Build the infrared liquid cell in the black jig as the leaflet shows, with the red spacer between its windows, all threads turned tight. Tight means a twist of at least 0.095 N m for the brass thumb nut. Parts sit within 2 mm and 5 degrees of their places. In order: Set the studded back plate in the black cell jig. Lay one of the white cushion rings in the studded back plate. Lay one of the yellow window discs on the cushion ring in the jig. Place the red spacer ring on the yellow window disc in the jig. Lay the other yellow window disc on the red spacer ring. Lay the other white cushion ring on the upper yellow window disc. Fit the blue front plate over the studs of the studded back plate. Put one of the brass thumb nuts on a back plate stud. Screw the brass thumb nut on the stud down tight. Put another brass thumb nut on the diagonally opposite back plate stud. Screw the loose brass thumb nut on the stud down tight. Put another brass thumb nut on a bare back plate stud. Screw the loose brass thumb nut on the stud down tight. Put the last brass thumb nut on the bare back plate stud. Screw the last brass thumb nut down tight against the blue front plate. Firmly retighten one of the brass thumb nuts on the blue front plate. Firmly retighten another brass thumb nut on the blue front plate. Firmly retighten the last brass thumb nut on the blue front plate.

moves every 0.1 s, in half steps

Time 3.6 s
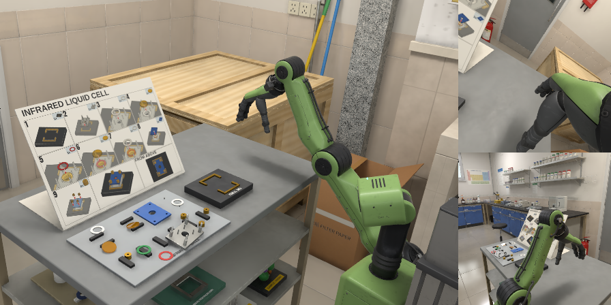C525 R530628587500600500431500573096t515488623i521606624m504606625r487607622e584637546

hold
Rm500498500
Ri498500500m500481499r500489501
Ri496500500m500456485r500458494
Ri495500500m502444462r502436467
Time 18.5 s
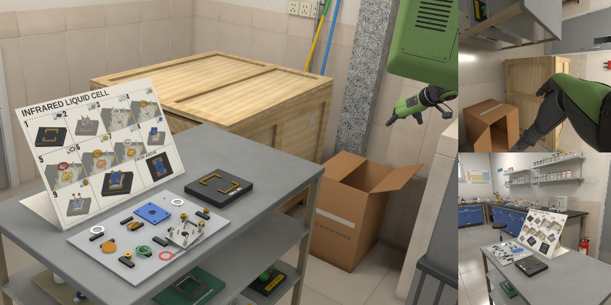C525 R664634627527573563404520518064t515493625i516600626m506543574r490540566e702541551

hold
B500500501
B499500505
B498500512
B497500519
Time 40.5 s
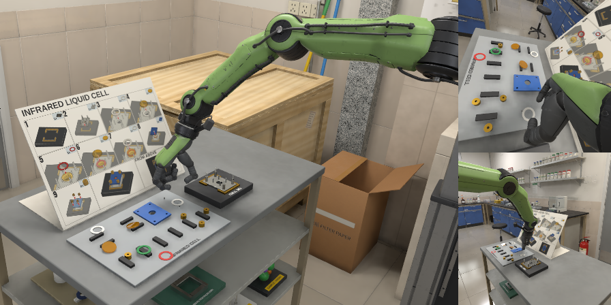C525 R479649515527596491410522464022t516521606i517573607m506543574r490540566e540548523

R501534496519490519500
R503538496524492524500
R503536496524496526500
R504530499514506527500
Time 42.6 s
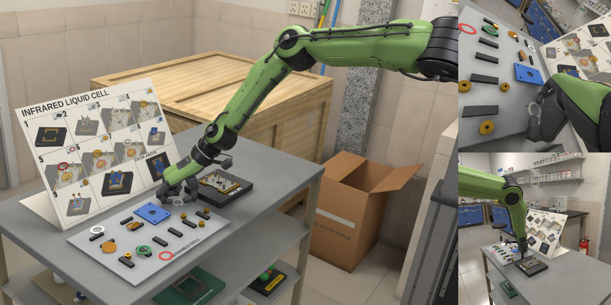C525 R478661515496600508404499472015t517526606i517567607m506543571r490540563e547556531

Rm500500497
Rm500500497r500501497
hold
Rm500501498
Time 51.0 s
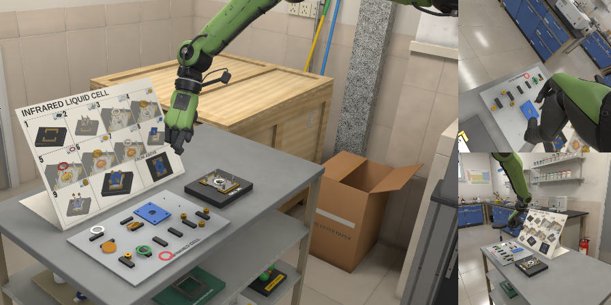C525 R481615507499598519473518405020t516522607i517571608m506543574r490540566e538515520

R448440436484520499500
R448440438480522501500
R450440437477524502500
R450442439477524504500
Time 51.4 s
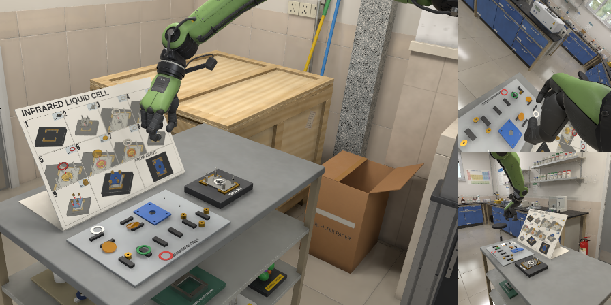C525 R470602493501600504458504409020t516522607i517571608m506543574r490540566e536512516

R450442437479524507500
R450442437481524507500
R450442437487524508500
R450442435492520511500
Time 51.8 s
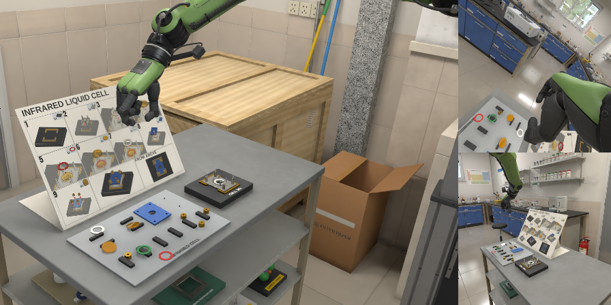C525 R459590479495600493443491418020t516522607i517571608m506543574r490540566e534509514

R450442435502514511500
R452444435512510510500
R457450442517506509500
R464458449515504507500
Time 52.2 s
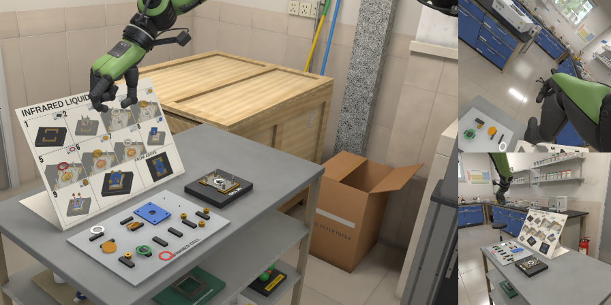C525 R449579467489599501438494421020t516522607i517571608m506543574r490540566e530500502

R472468463511504506500
R480476474507504505500
R490488486
hold
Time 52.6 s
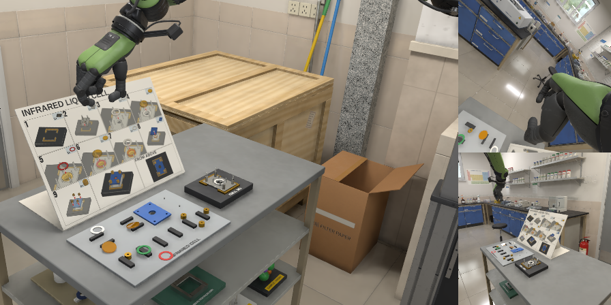C525 R445575462486599506437496423020t516522607i517571608m506543574r490540566e528496494

hold
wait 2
R500506500e500508500
R500516500e500516500
R500526500e500526500
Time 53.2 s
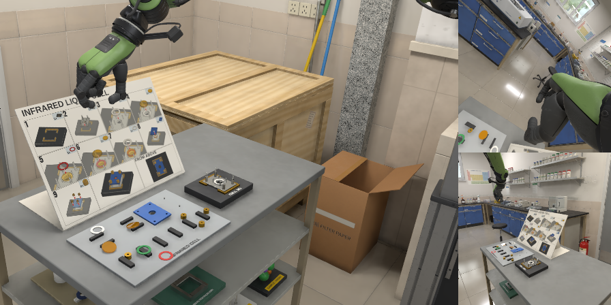C525 R445577462486599506437496423020t516522607i517571608m506543574r490540566e528498494

R500534500e500534500
R500540500e500540500
R500548500e500544498
R500554500e500546498
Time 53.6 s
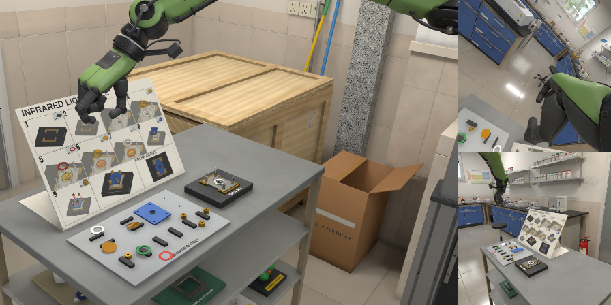C525 R445585462486599506437496423020t516522607i517571608m506543574r490540566e528506494

R500556500e500546498
R498552500e500546500
R498546500e500544500
R498546498e500546498
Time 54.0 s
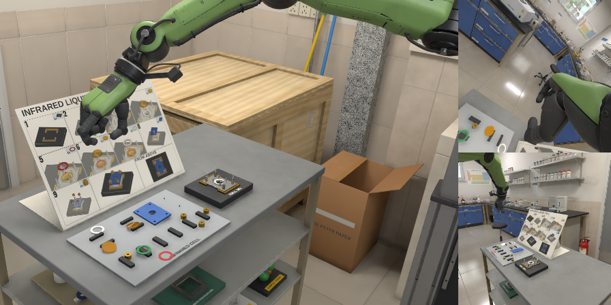C525 R445596462486599507437496423020t516522607i517571608m506543574r490540566e528516494

R498546498e500544498
R498548500e500546498
R498548500e500546500
R498548500e500546500
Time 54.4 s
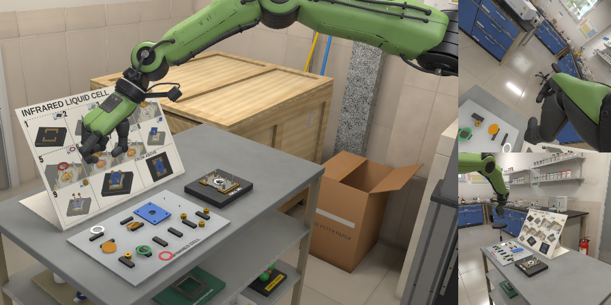C525 R445606462486599507436496423020t516522607i517571608m506543574r490540566e528526494

R498546500e500546500
R498546500e500546500
R498548500e500546500
R498548500e500546500
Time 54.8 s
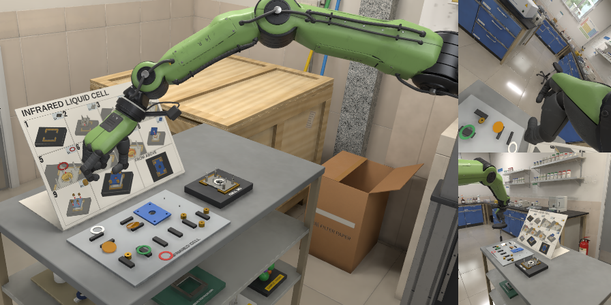C525 R445616462486599507437496423020t516522607i517571608m506543574r490540566e528536494

R498546500e500546498
R498548500e500546498
R498548498e500546498
R498548498e500546498
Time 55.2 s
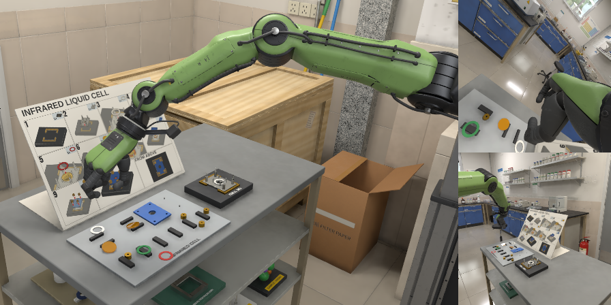C525 R445626462486599507436496423020t516522607i517571608m506543574r490540566e528546494

R498546500e500546500
R498546500e500546500
R498548500e500546500
R498548500e500546500
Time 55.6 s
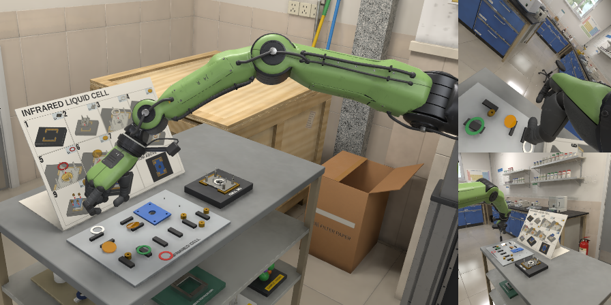C525 R445636462486599507437496423020t516522607i517571608m506543574r490540566e528556494

R498548500e500546500
R498542500e500544500
R498534500e500544498
R498526500e500532498
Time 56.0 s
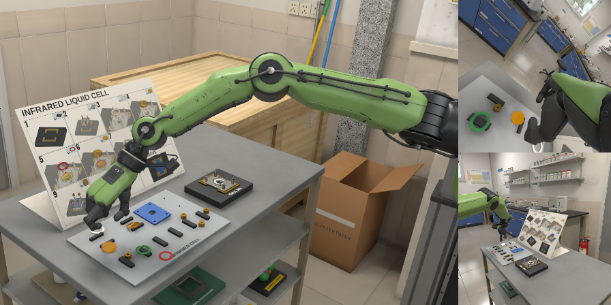C525 R445645462486599506437496423020t516522607i517571608m506543574r490540566e528566494

R500516498e500518500
R502506498
hold
hold
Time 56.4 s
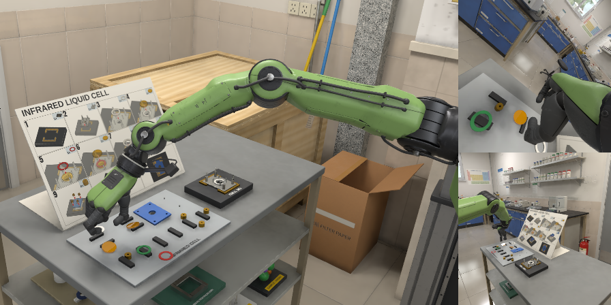C525 R445647462486599506437496422020t516522607i517571608m506543574r490540566e528568494

hold
R502520500508498503500t500499500i500502500
R502536500513498508500
R502540498514500511500
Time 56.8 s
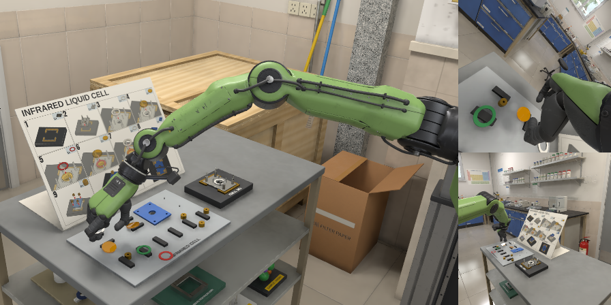C525 R445652462482598512438498422021t516522607i517573608m506543574r490540566e528569493

R500536498513500508500t500499500
R502530498513500508500
R502526498511498508500
R502520498509500506500
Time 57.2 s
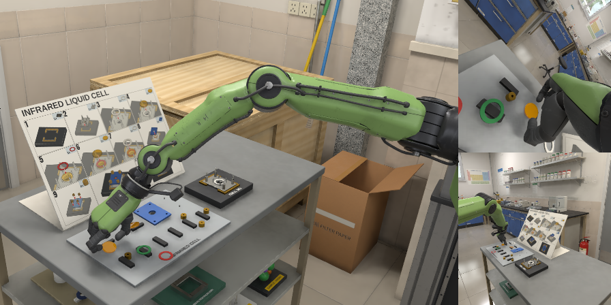C525 R445658462477595520438501421022t516521607i517573608m506543574r490540566e527570489

R502516500508500503500
R500508500504500503500
hold
hold
hold
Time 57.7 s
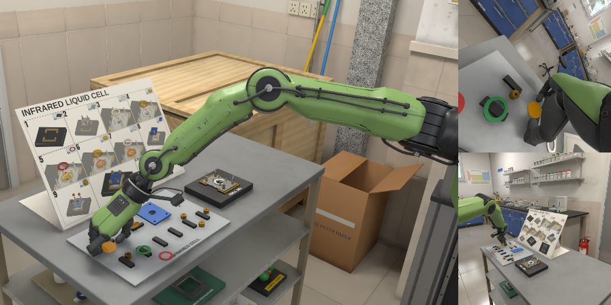C525 R445659462476594522438502422022t516521607i517573608m506543574r490540566e527571488

hold
hold
R502500498
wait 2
R500500500
hold
Rt501505500i501495500
hold
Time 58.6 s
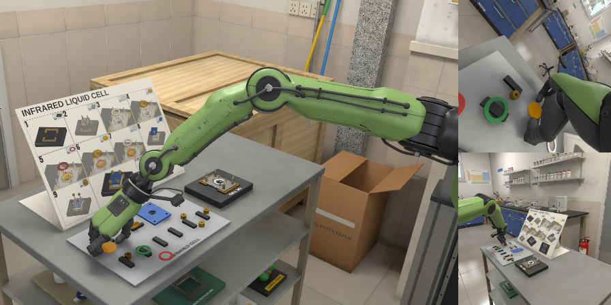C525 R445659462476594522438502422019t517523607i517571608m506543574r490540566e527571488

Ri501495500
Ri500495500
Rt500498499i500499499
Rt500501498i500497498m500500498r500500498
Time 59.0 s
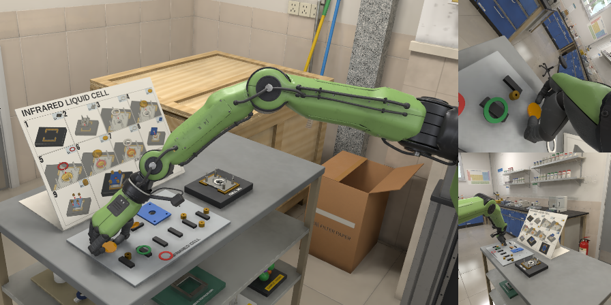C525 R445659462476594522438502422016t517524606i517567608m506543574r490540566e527571488

Rm500500497r500500497
Rt500504499i500496499m500500497
Ri501495499m500500497r500500497
Rt500504499m500500497r500500497
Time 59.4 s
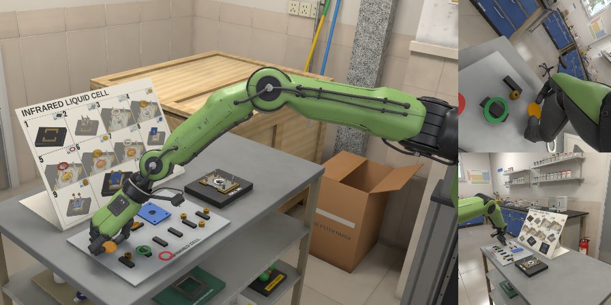C525 R445659462475594522438502422015t517525606i517567607m506543570r490540562e527571488

Rm500500497
Rm500500497r500500497
hold
Rm500500497r500501497
hold
R500500500
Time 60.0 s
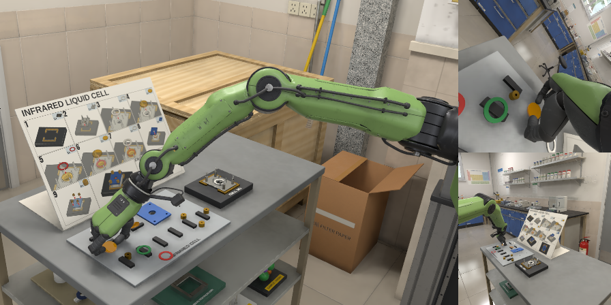C525 R445659462475594522438502422015t517525607i518567607m506543565r490541558e527571488

R500494500m500501498r500501498e500492500
R500484500e500484500
R500472500e500472500
R502464498m500501499r500501499e500464500
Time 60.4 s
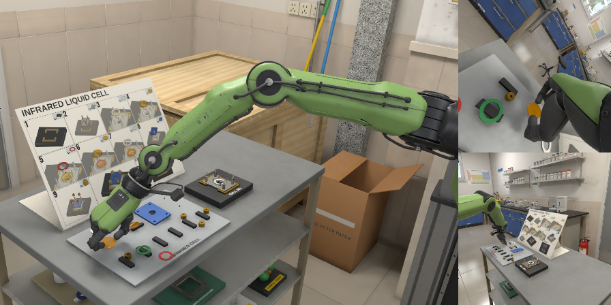C525 R445655462476594522438502422016t517525607i518567608m506545563r490542556e527568488

R502456498e500458502
R502450500e501454504
R500442500e501452506
R502442500e501452504
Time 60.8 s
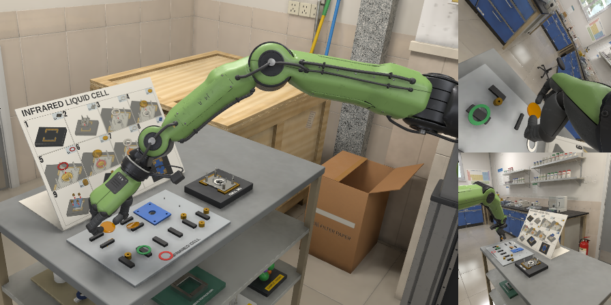C525 R445644462476595521439502421016t517525607i518567608m506545563r490543555e527558488

R502450500e500454502
R504452501e500454502
R502452498e500454500
R502452500e500454500
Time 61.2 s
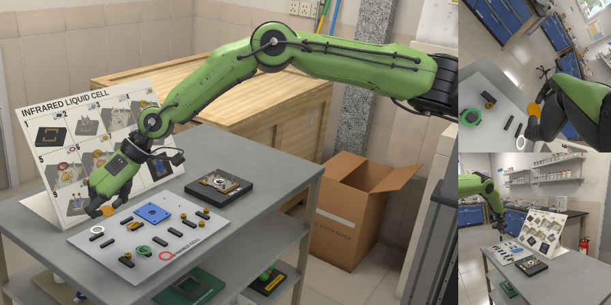C525 R445634462476595521438502421016t517525607i518567608m506545563r490543555e527548489

R502448500e500454502
R504448501e500454502
R504450501e500454502
R504452501e500454500
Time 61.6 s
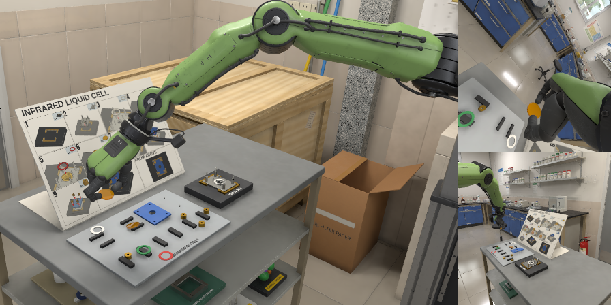C525 R445624462476595521439501421016t517525607i518567608m506545563r490543555e527538489

R504450501e500454500
R504450499e500454500
R504450499e500454500
R502452500e500456500
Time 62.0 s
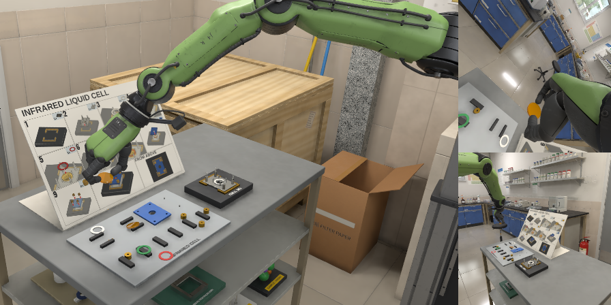C525 R445614462476595521439501421016t517525607i518567608m506545563r490543555e527528489

R502450500e500454500
R504452501e500454500
R504450499e500454502
R504452501e500454500
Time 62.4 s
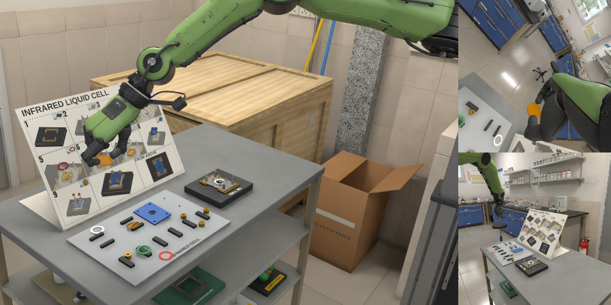C525 R445604462476595521439501421016t517525607i518567608m506545563r490543555e527518489

R502452500e500454500
R502452500e500454500
R502452498e500454500
R504458499e500456498
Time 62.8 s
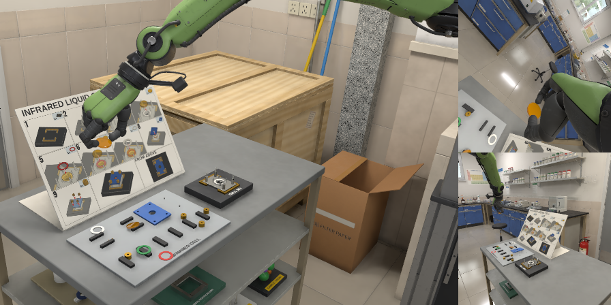C525 R445594462476595521438502421016t517525607i518567608m506545563r490543555e527508489

R504466501e499460496
R502474500e500470498
R500484500e500484498
hold
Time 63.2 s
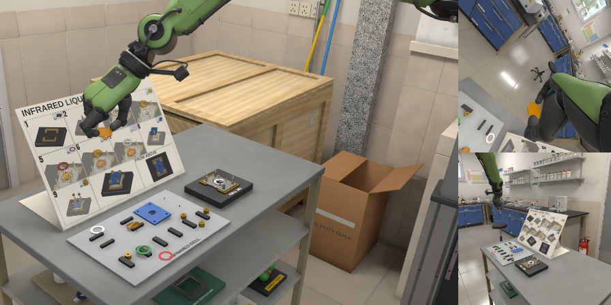C525 R445590462476594522438502422016t517525607i518567608m506545563r490543555e527501488

hold
R500498498
hold
hold
R513510516499500496500
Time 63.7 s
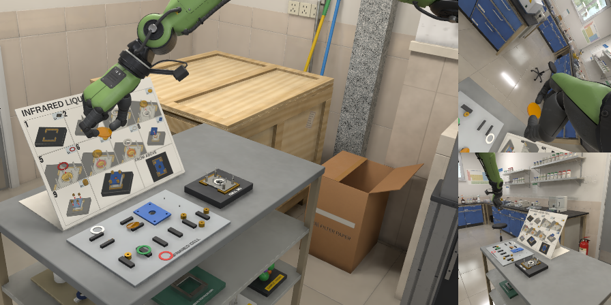C525 R445590462476595522438502422016t517525607i518567608m506545563r490543555e527501488

R528522537495498493500
R541534556490498490500
R549540567484498487500
R554548574480498485500
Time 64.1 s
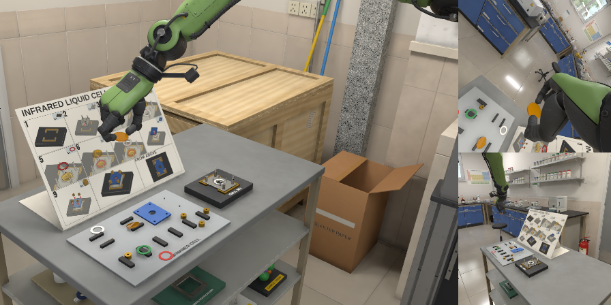C525 R453597472482597515439501421016t517525607i518567608m506545563r490543555e530504501

R557550572481496483500
R555550568491490482500
R555550568503482484500
R555550568511478486500
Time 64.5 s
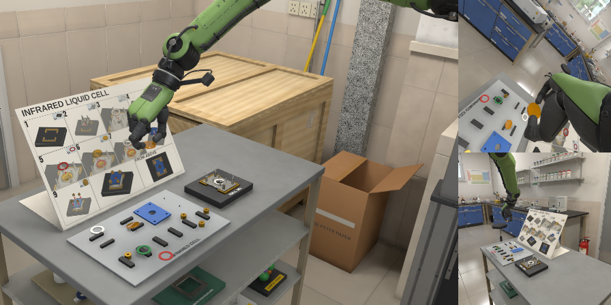C525 R465608487493599507445502416016t517525607i518567608m506545563r490543555e535513515

R555548568516476487500
R555548568520476487500
R555550568520478491500
R557550569513484494500
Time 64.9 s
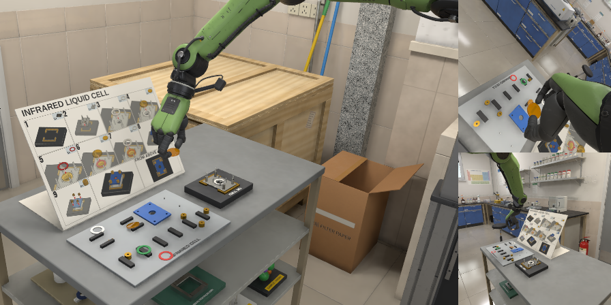C525 R477618502499598519461517410016t517525607i518567608m506545563r490543555e536516518

R559548571509490497500
R559548571
R559548571502498502500
R559548571499502504500
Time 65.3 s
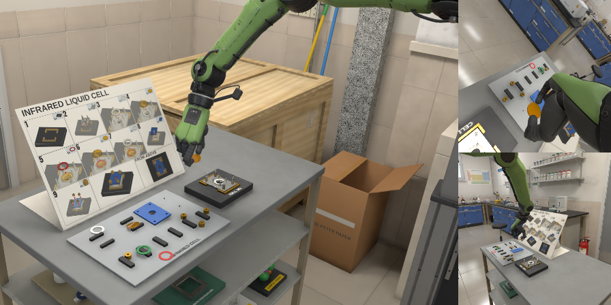C525 R490629517498597522465520408016t517525607i518567608m506545563r490543555e543522527

R557548570495508505500
R555550570489518506500
R552552566485526508500
R542554554484528510500
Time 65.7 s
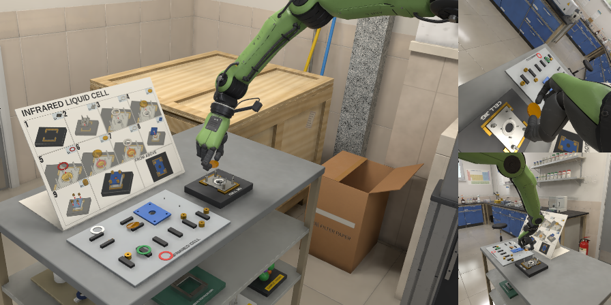C525 R501640532496599516454512412016t517525607i518567608m506545563r490543555e556533538

R530554538488524512500
R519548519494516513500
R507538505500508512500
R502522500503504509500
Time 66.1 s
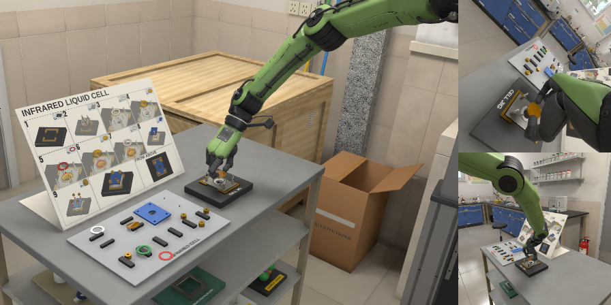C525 R505650537489599511443503418016t517525607i518567608m506545563r490543555e566545541

hold
hold
hold
R500502500500500502500
R500508500499498504500
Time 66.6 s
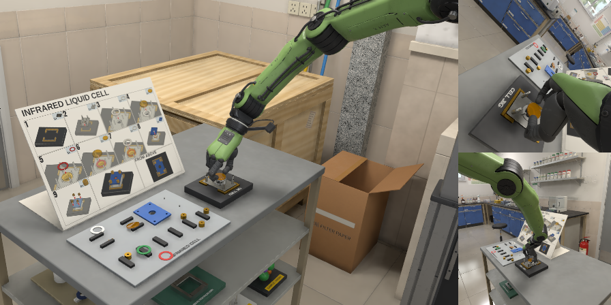C525 R505651537488599512442502418016t517525607i518567608m506545563r490543555e567547540

R502512500501500506500
R502514500501502506500
R500514500
R500510498501502504500
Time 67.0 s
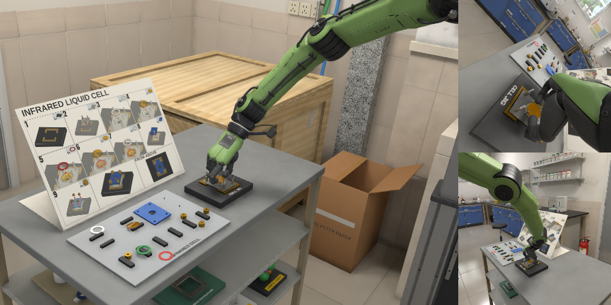C525 R505654537484598512442500419016t517525607i518567608m506545563r490543555e568550540

R500506498
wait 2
Rt499501499i500497499
Rt500499500i500499500
Rt500498500i500502500
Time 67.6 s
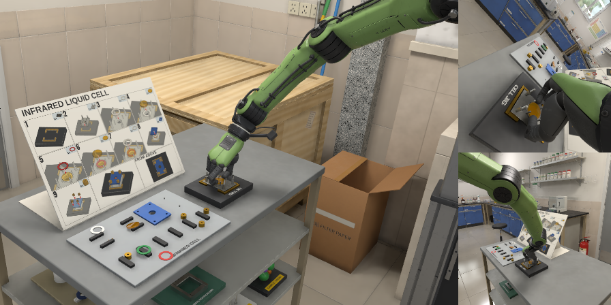C525 R505654537483598512441500419016t517525607i517567607m506545563r490543555e569551539

Rt500497500i500503500
hold
Rt500499500i500502500m500499504r500499504
Rm500498507r500499505
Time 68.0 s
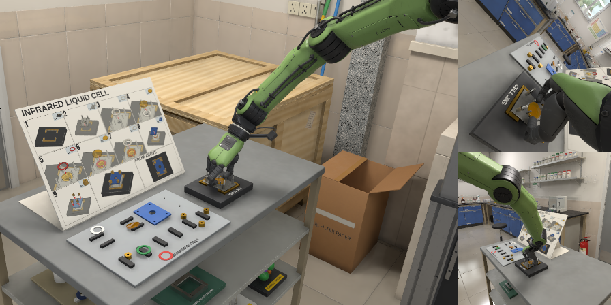C525 R505655537483598512441500419020t517522607i517570608m506545565r490542557e569551539

Rm500498508r500500507
Rm500500507r500499506
Ri499501500m500500505r500499505
Rr500498503
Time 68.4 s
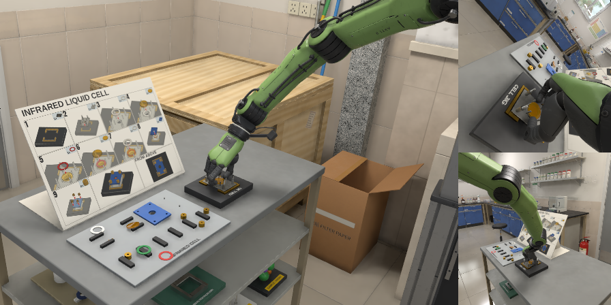C525 R505655537483598512441500419020t517522607i517571608m506543573r490541565e569551539

R500486500499500496500r500499502
R498462500498498488500
R495444493499490484500
R492442485503478484500
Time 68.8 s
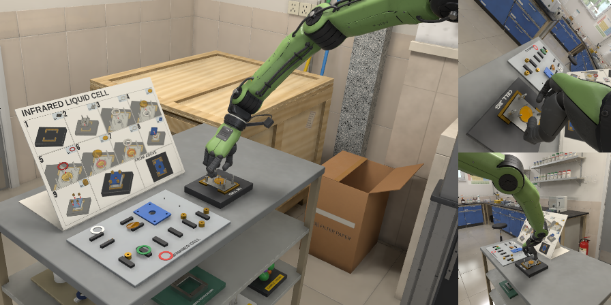C525 R505646536491599511446505416020t517522607i517571608m506543574r490540566e565544541

R491446472506470487500
R488452462510466490500
R484454451510466490500
R480454438508468487500
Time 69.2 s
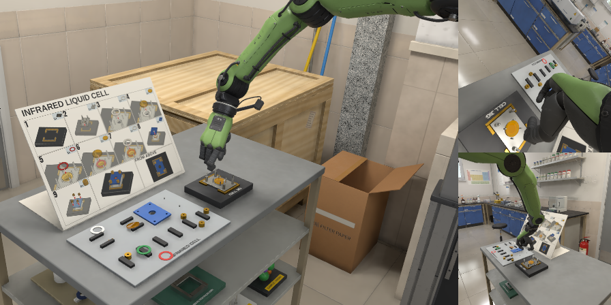C525 R502636528496599516468514406020t517522607i517571608m506543574r490540566e554530537

R474452427505474485500
R469448420497482483500
R468446415493488483500
R468446415493492483500
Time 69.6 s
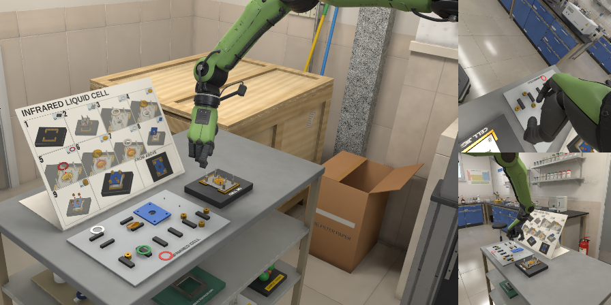C525 R496626511505599515482515403020t517522607i517571608m506543574r490540566e542521526

R470446416492496485500
R470446416488502488500
R470446416485508491500
R470446416481512495500
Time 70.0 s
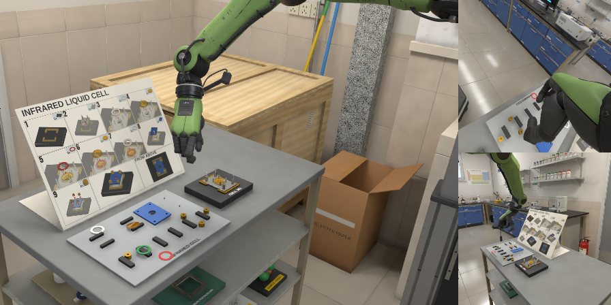C525 R489614492514599506481509402020t517522607i517571608m506543574r490540566e536516518

R471446418478514496500
R471446418478516498500
R471448418482516499500
R471448418486514502500
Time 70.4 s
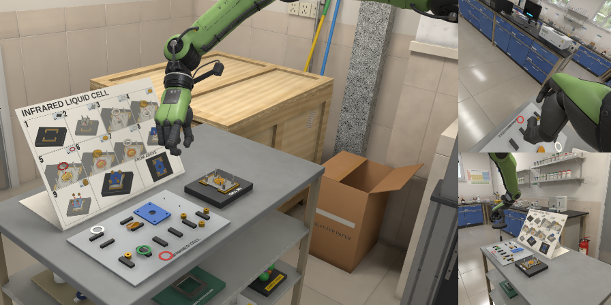C525 R483603474515598490471495405020t517522607i517571608m506543574r490540566e535514516

R473450422493510503500
R477456431501504504500
R481464444505502505500
R487474457508500503500
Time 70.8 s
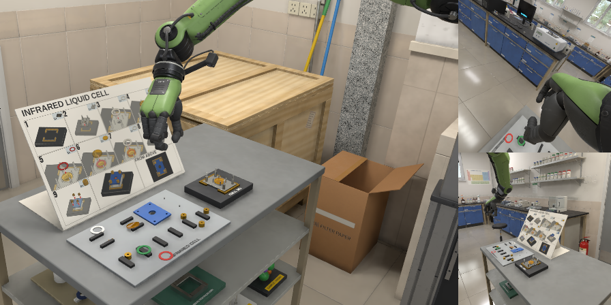C525 R478595461513599491468496405020t517522607i517571608m506543574r490540566e532508509

R492484472
hold
R500498498500500502500
hold
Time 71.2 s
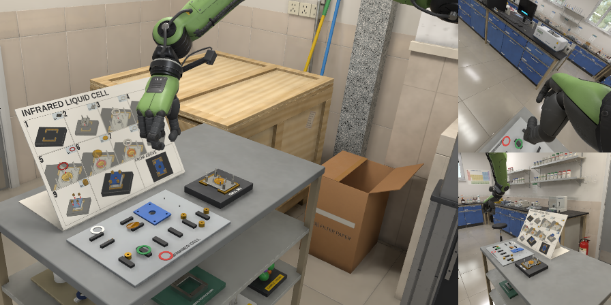C525 R477593458512599493468497405020t517522607i517571608m506543574r490540566e531505506

hold
R500502500
R500508500e500508498
R502520500e500518498
